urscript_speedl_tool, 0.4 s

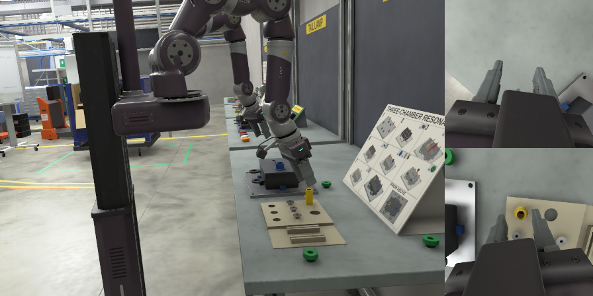R 221 320 998, 37 92 10, 28 0 -96, 40. L 155 276 1524, 34 91 25, 59 0 -81, 50. Base. Camera 410, -1 21 98, 100 7 0

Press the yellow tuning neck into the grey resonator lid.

speedl(in_tool([-0.004, 0.004, 0.039, 0.00, 0.00, 0.00]), a=5) # right
rq_move(146) # right
speedl(in_tool([0.000, -0.001, 0.000, 0.00, 0.00, 0.00]), a=5) # left
rq_move(119) # left
set_base([0.000, 0.000, 0.000])
